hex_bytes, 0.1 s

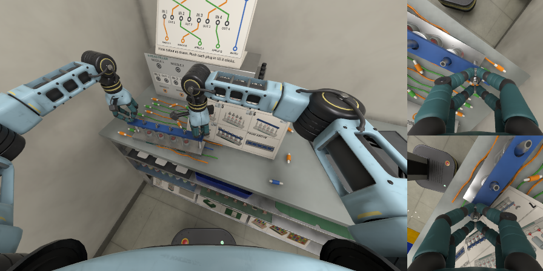R -18 426 344, 0 100 0, -29 0 96, 0, tips 19 -6 130, 19 7 131, -19 7 131, -19 -6 130. L -315 425 434, 0 100 0, -98 0 -21, 0, tips 19 7 130, 19 -6 131, -19 -7 131, -19 7 131. Base. Head 0 52. Camera 553, 0 79 61, 100 0 0

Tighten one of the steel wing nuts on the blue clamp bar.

80080080080A7ECABAFFF80080080080080080080080080080080080080A7F8801804807AE7FFF800800800800800800800800800800800800800800800800800
